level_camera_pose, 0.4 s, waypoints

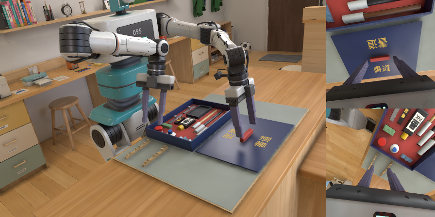R -99 436 889, -21 95 -24, 93 12 -33, 49. L 234 498 865, 11 99 -10, 65 0 76, 96. Base. Camera 554, -6 41 91, 99 14 0
R475609472479595476593512467049 L558625466511599490565500576096 B500500500

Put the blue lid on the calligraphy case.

R472608464484597481597512478049
